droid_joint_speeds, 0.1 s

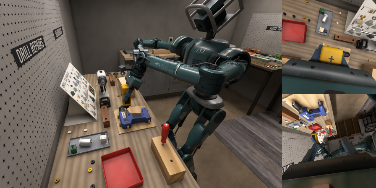R joints 71 77 -64 122 134 -54 -52, 379 -156 302, 9 86 -50, -100 10 -1, 77. L joints 96 31 -92 97 69 -79 68, 565 104 229, 48 0 -88, 0 -100 0, 42. Torso joints 425. Base. Camera 677 704 592, -28 -82 -50, -95 30 3

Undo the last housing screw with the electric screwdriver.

[0.00, 0.00, 0.00, -0.01, 0.00, 0.00, -0.01, 0.30, -0.05, 0.01, -0.02, 0.01, -0.05, 0.03, 0.01, 0.71, 0.000, 0.000, 0.000, 0.00]
